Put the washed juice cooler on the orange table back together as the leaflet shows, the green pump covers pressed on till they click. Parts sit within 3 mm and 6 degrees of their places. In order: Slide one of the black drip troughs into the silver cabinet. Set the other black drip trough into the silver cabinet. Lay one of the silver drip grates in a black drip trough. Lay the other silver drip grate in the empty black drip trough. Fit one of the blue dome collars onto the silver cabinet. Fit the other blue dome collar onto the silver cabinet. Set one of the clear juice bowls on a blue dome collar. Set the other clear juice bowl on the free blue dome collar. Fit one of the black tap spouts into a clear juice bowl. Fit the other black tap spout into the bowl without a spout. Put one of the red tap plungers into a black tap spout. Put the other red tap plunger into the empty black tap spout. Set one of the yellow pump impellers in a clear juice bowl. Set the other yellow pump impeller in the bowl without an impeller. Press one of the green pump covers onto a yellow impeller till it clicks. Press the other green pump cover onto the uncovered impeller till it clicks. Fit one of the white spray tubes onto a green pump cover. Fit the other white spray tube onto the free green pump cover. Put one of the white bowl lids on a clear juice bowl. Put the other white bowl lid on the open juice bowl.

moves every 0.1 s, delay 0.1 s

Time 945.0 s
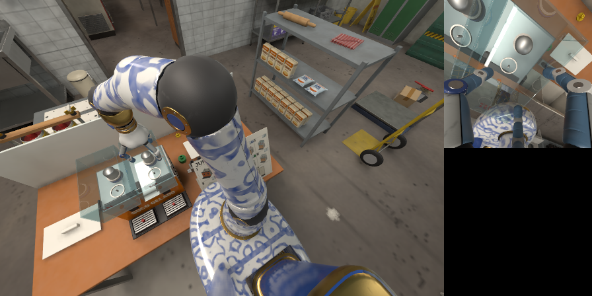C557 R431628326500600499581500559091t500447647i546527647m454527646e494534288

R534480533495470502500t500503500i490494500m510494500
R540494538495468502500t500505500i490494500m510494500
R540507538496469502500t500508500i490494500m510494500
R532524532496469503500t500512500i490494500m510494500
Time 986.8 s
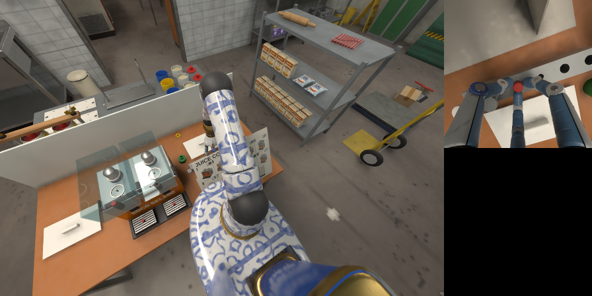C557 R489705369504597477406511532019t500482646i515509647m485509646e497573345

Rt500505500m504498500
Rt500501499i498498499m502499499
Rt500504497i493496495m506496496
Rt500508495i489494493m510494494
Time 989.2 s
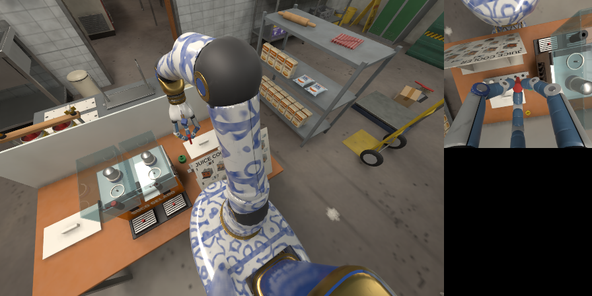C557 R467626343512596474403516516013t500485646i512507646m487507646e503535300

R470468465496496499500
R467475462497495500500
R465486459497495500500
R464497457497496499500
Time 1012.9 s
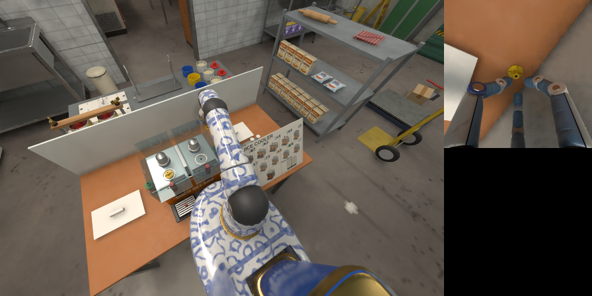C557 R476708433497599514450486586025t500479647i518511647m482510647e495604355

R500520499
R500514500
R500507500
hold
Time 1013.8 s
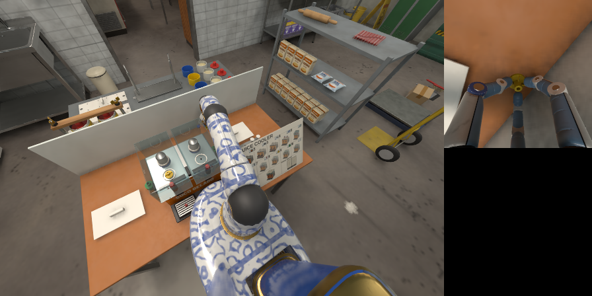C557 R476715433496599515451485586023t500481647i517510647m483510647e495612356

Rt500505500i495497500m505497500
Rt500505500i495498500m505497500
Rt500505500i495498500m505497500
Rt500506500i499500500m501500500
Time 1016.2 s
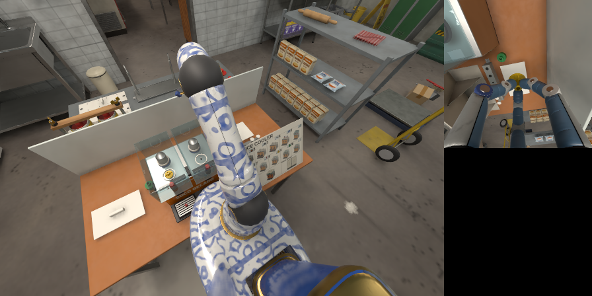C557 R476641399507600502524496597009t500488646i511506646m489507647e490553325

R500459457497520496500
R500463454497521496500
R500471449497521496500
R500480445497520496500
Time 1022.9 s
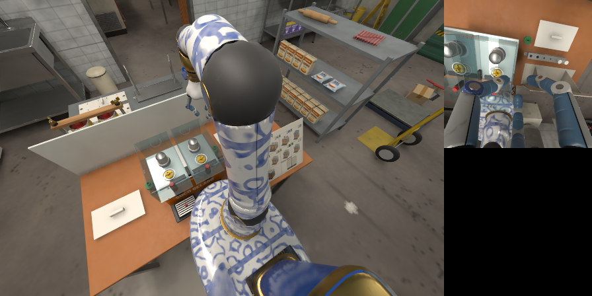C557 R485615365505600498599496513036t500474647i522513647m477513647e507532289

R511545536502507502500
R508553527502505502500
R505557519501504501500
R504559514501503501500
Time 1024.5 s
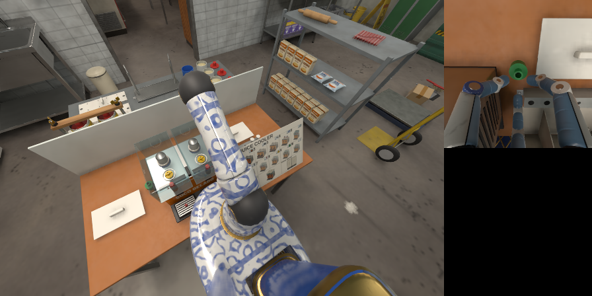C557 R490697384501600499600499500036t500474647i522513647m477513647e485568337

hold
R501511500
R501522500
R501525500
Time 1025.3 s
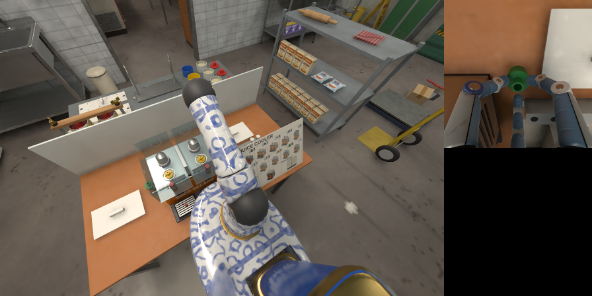C557 R491709384501600499600499499036t500474647i522513647m477513647e485577342

hold
R500500500
hold
Rt500504500i497498500m503498500
Rt500506500i495497500m505497500
Rt500506500
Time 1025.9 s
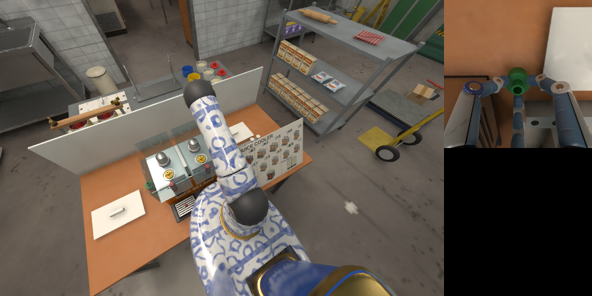C557 R491711384501600499600499499034t500475647i522513647m478513647e485578343

Rt500502499i499499499m501499499
Rt500509495i489494494m511494494
Rt500517491i479488488m521488488
R500498500t500523488i472484482m528484482
R500488500
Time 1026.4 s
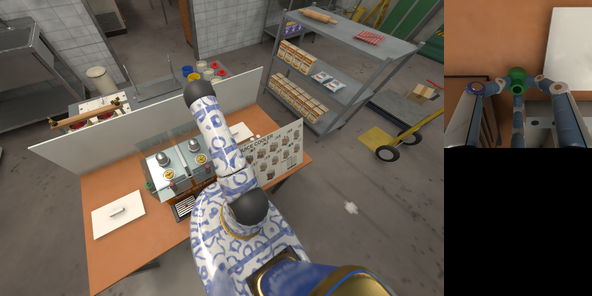C557 R491710384501600499600499499030t500478647i520512647m479512647e485578343

R500477500
R500466500
R500458501
R501450500
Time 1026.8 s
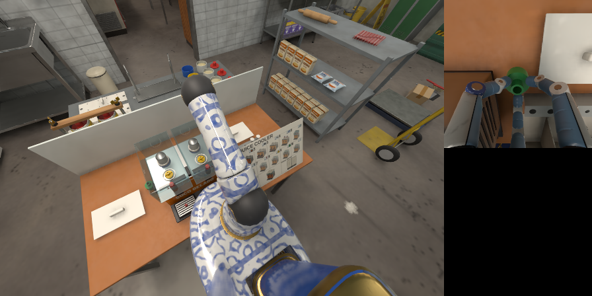C557 R491701384501600500600499499030t500478647i520512647m479512647e485571339

R500444500
R500442500
R500442500
R500442499
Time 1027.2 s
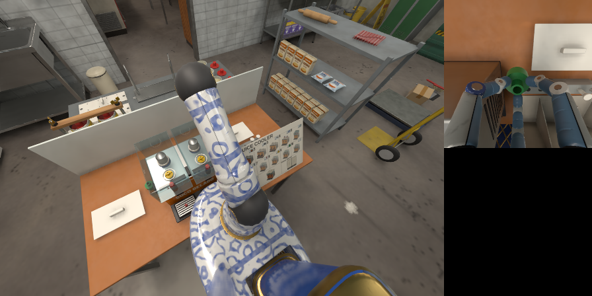C557 R491678384500600500600500499030t500478647i520512647m479512647e486557327

R499441498
R498442496
R498442494499500499500
R497443491
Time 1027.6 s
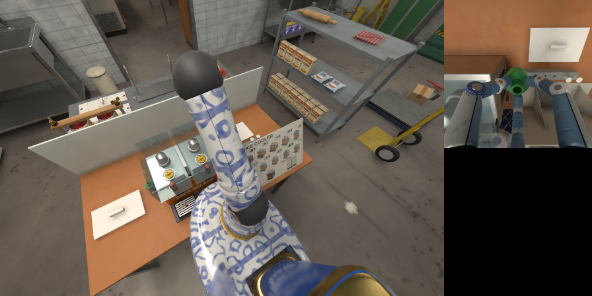C557 R490652383500600500600500499030t500478647i520512647m479512647e490545315

R496443488498500499500
R495445483
R493449477498500498500
R491456467497500498500
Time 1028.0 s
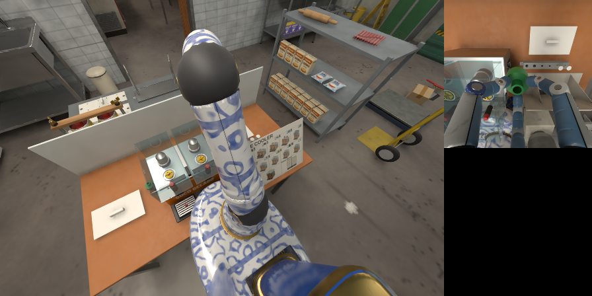C557 R489627377501600499600499499030t500478647i520512647m479512647e497537302

R488466458496500498500
R486482450495500498500
R485498447495500498500
R485513448496500498500
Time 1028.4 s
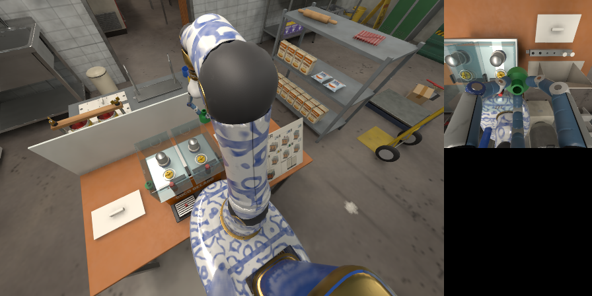C557 R484613360503600495600497499030t500478647i520512647m479512647e507531289

R487525452496500498500
R490537463496500498500
R493543476
R496537488
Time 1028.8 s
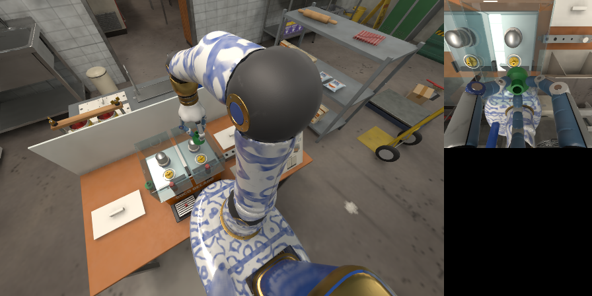C557 R478624340507599490600493499030t500478647i520512647m479512647e514530283

R499526495
R500513499
R500504500
hold
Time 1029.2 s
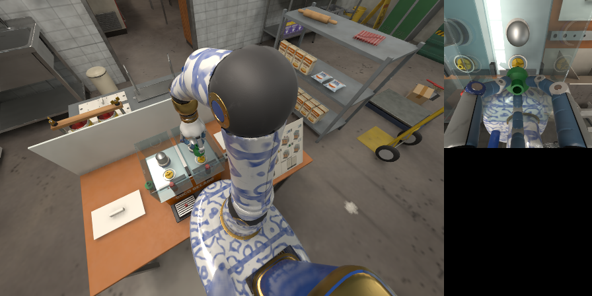C557 R477636336507599489600493499030t500478647i520512647m479512647e509530284

hold
R500508500
R500518500500500499500
R500522500
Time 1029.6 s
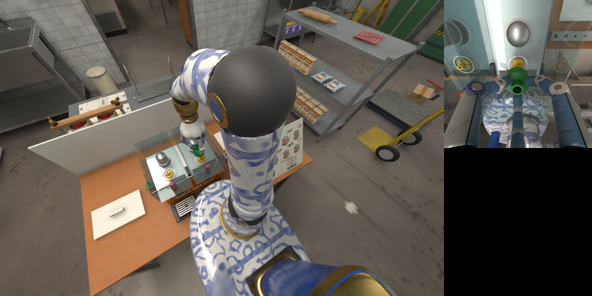C557 R477637336507599489600493499030t500478647i520512647m479512647e508531285

R501522500
R501521500
R500519500
R500513500
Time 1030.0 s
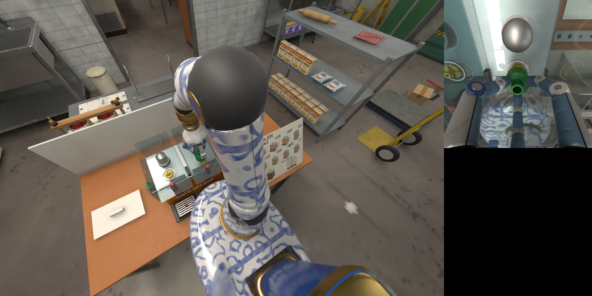C557 R478647336508599489600492499030t500478647i520512647m479512647e502532288

R501506500
R501502500
R500502500
R499501500
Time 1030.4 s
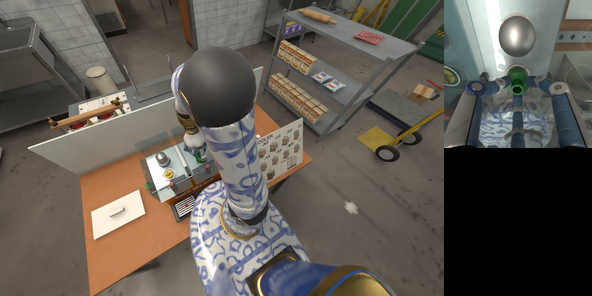C557 R478651336508599489600492499030t500478647i520512647m479512647e499533290

R499500501
R499500502
R499500502
R500500500503500501500
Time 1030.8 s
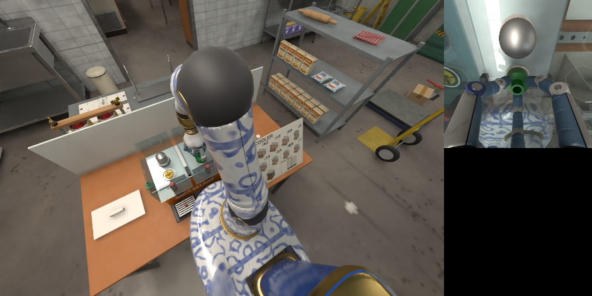C557 R477651337508599489600492499030t500478647i520512647m479512647e499533290

R502501498506500503500
R503501497507500504500
R502501498507500504500t500518491i482486488
R501501499i484485489
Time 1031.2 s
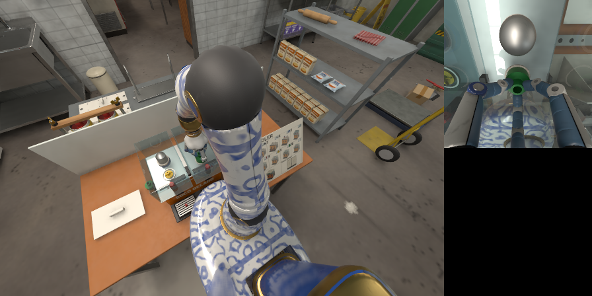C557 R478652336504600496600496499020t500483645i511510643m480510647e503532288

R500500500502500501500t500517491i485485489m528487483
hold
hold
R500503501
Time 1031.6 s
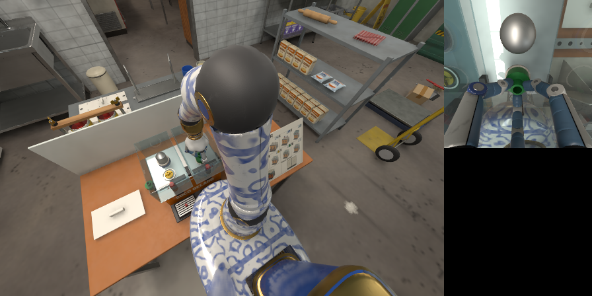C557 R478652335502600500600498499020t500483645i511511643m480510647e505531286

R500506501
R500509501i485484488
R500511501i483486487m527485483
R500511501
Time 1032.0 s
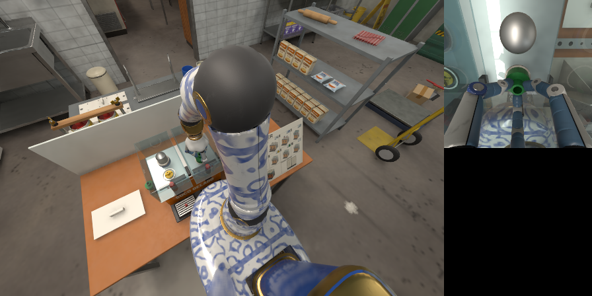C557 R478653336502600499600498499020t500483644i511511643m480511646e504532287

R500511501
hold
hold
R500507501
R500503501
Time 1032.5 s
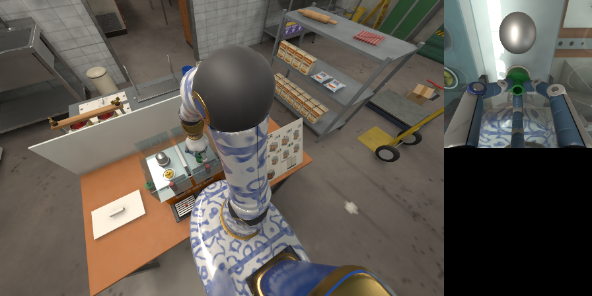C557 R478653336501600499600499499021t500483644i511511643m480511646e504532288

R500500501
R500497501
R500496501
hold
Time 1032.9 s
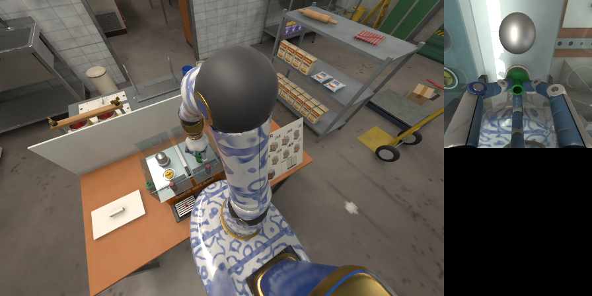C557 R478652335502600499600498499021t500483644i511511643m480510647e505531286

hold
hold
Rt500509496i491493495m515492493
Rt500499500i499500500m501500500
Ri501500500m499500500
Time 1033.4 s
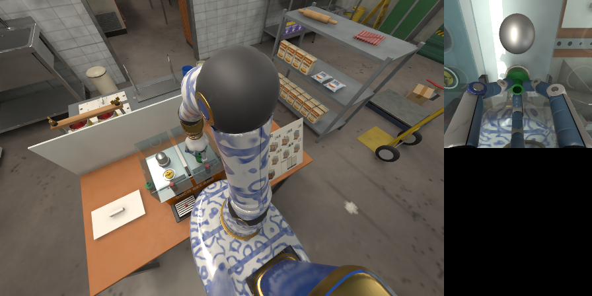C557 R478652335502600499600498499021t500482645i511511644m479510647e505531286

Rt500498500i501500500m499501500
Ri502500500m498501500
hold
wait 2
Rt500498501i504501501m500501500
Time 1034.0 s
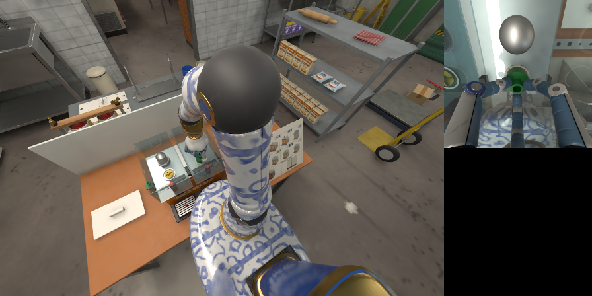C557 R478652336502600500600498499026t500480645i513512644m478511647e506531286

Rt500497501i506501502
Rt500496501i507501502
hold
Ri503500501
R500493500t500498501i503500501m499501500
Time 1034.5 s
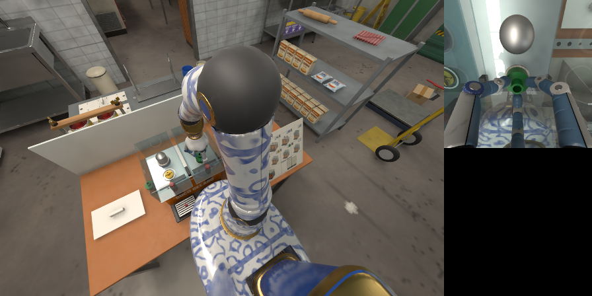C557 R478652336502600500600498499032t500476646i520513646m478512647e506531286

R499481500
R499467500500498500500t500499500
R498455499500495499500
R489449498500491499500
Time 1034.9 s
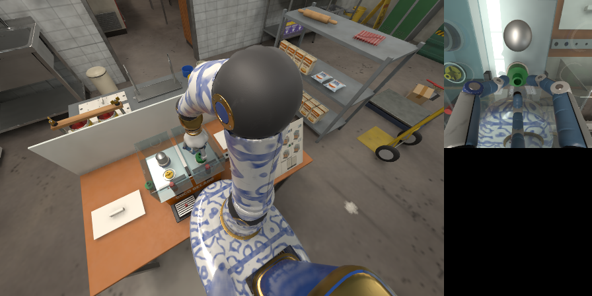C557 R478644336502600500600498500035t500474647i522512647m477513647e512530283

R476450496500488499500
R461460494500487499500
R449475492500487498500
R442488491500488498500
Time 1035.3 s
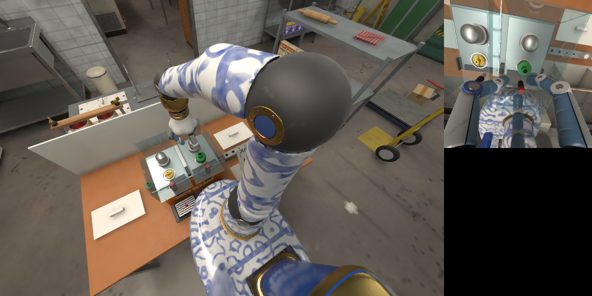C557 R468623334503600502599497516036t500474646i522512647m477513647e518529279

R439496490500489499500
R438500489500489500500e455508505
R438501489500489500500
R438502489500489500500
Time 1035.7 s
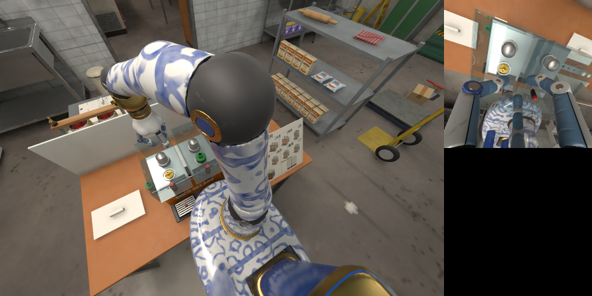C557 R443620331505600502594494533036t500474646i522512647m477513647e501532282

R439502490500490500500
R440508490500489500500
R442518490500487500500
R451531492500486500500
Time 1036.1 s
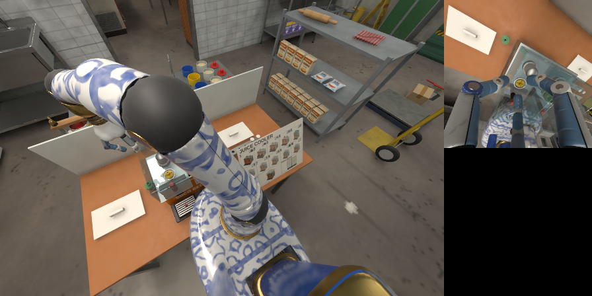C557 R416621327507600504588492548036t500474646i522512647m477513647e480539284

R465545494500487500500
R479555497500488500500
R490560499500488500500
R497562499500489501500
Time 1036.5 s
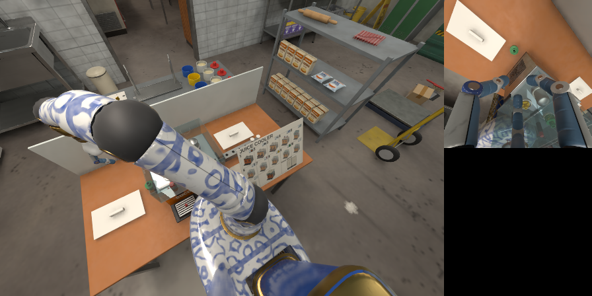C557 R400639324508600505577491564036t500474646i522512647m477513647e464551287

R500562500500489501500
R501562500500489500500
R501562500500490499500
R501562500501490500500
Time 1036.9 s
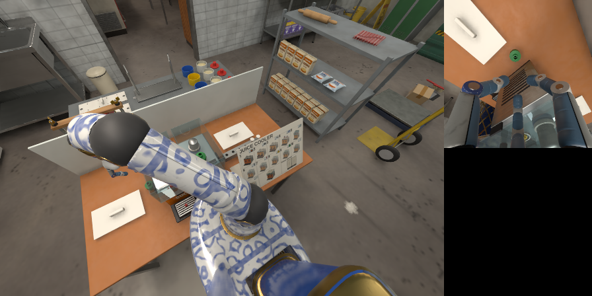C557 R399666324508599506565490576036t500474646i522512647m477513647e456560290

R501560500500490500500
R501551501500491500500
R501537501500494500500
R501522500500496500500
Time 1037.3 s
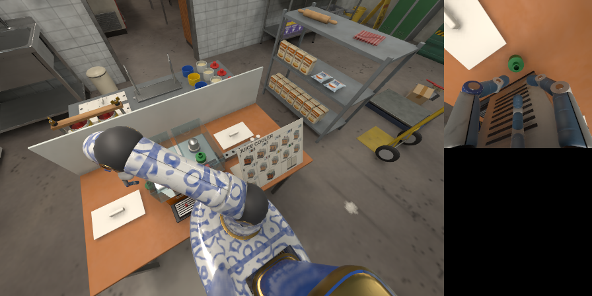C557 R400690325509599507553489584036t500474646i522512647m477513647e447573293

R500509500
R500502500
hold
hold
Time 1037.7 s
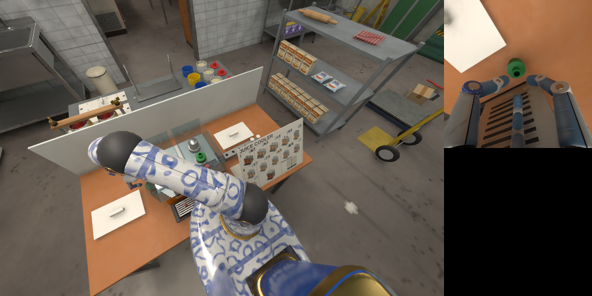C557 R400696325509599507550489586036t500474646i522512647m477513647e445577294

R501510500
R501521501
R501525501500500501500
R501524500
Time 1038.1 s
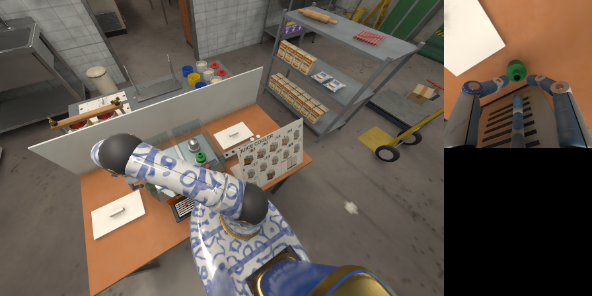C557 R400702325509599507550489586036t500474646i522512647m477513647e444580294

R501519500
R500514500
R500507500
hold
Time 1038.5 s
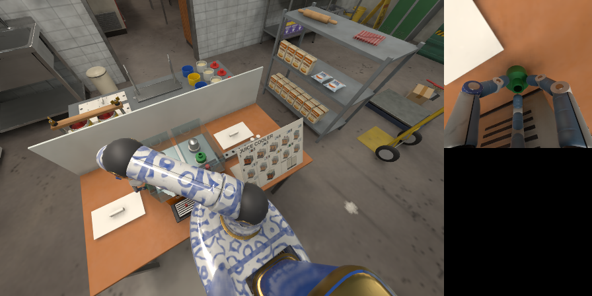C557 R400710325509599507550489586036t500474646i522512647m477513647e442586295

hold
Rt500502500i497499500m503499500
Rt500504500i495497500m505497500
Rt500504501i495497500m505497500
Rt500504500i495497499m505497499
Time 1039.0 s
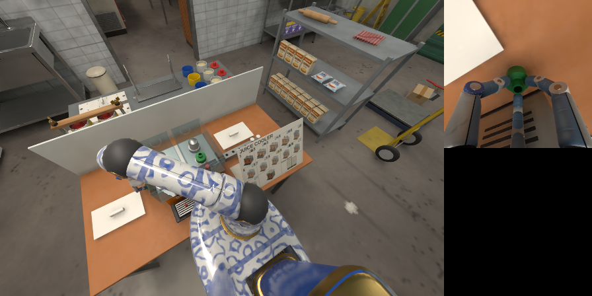C557 R400710325508599508550489586029t500477646i519511647m480511647e442586295

Rt500505500i495497500m505497500
Rt500506500i495497500m505497500
Rt500501499i498499499m501499499
Rt500505497i492496495m508496495
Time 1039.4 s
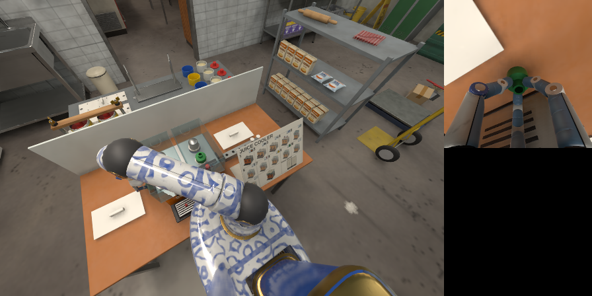C557 R400710325508599507550489586020t500482647i516508648m484508647e442586296

Rt500505497i491496495m509496495
Rt500508497i489495495m512495495
R500498500t500508497i488495495m512494495
R500488500t500508497i487494494m513493494
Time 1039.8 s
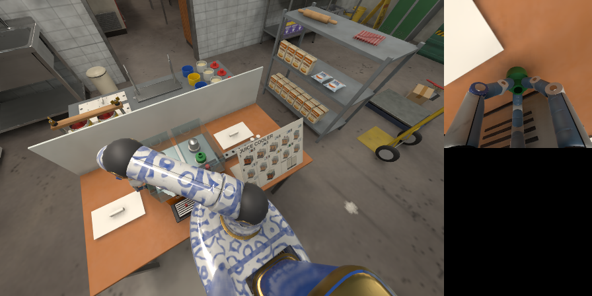C557 R400710325508599508550489586017t500484645i515507646m485508646e442586295

R500475499t500509496i486493493m514493493
R500463499t500510496i485493492m515492492
R501454500t500511495i484492491m516492491
R500446500i483492491m517491491
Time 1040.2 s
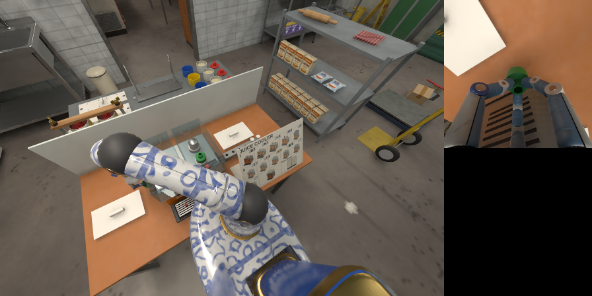C557 R400697325508599508550490586016t500484646i514507646m485508646e445578294

R500441500t500512494i482491490m518490490
R500440500t500513494i481491489m519490489
R500439500t500514493i480490488m520489488
R500439500500499499500i479490487m521489487
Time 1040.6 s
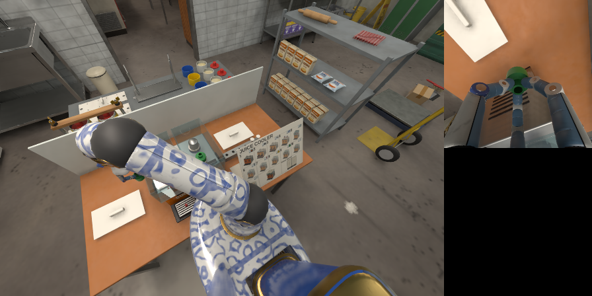C557 R400672325507599508550490586015t500485646i514507646m486508646e453563291

R501439499500498499500t500515492i478489486m522488486
R503439499499496499500t500516492i477489486
R505439499499494499500t500517491i476488485m523487485
R507440499498490499500i475488484m524487484
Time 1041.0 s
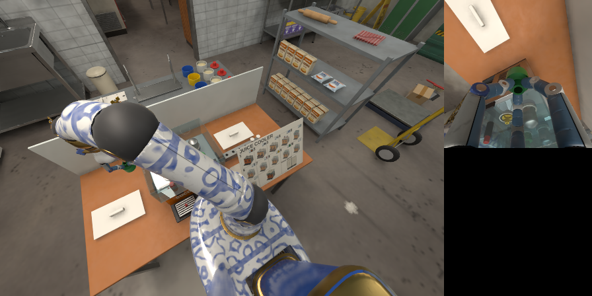C557 R401645324507599508546490588015t500485646i514507646m486507646e463552288

R509440499498486499500t500518490i474487483m525486483
R514441499497481499500t500519489i474487482m526486482
R519444498496475499500
R523453497496470499500
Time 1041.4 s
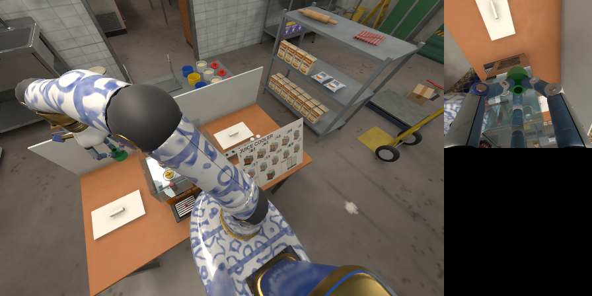C557 R406619323506600505523493597015t500485645i513507646m486507646e474544287

R525464497496467499500
R525476497496466500500
R525485497496465500500
R526492497496465501500
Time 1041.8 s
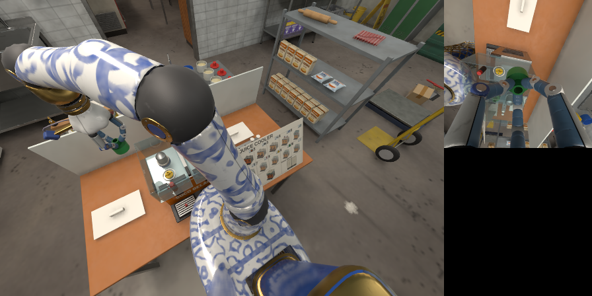C557 R416605322503600502474499596015t500485645i513507646m486507646e487537287

R525497497496466501500
R525501497497466501500
R525505497498465502500
R526510496498465503500
